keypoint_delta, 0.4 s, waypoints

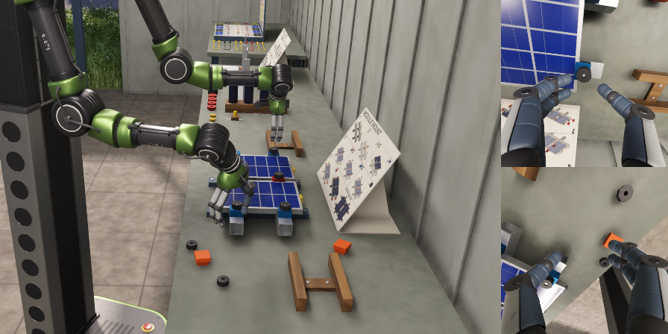R -17 710 1272, 1 100 1, -73 1 -68, 69, tips 0 -44 145, 12 43 146, -12 43 147. L 119 692 1836, 0 100 0, -7 0 100, 38, tips 0 28 145, 12 -27 146, -12 -27 146. Base. Camera 845, 2 41 91, 100 -5 0

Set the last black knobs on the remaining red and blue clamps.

R488550387519500479482499518t500500500i500500500m500500500 L500496500500499504500499495t500499500i500501500m500500500 B500500500
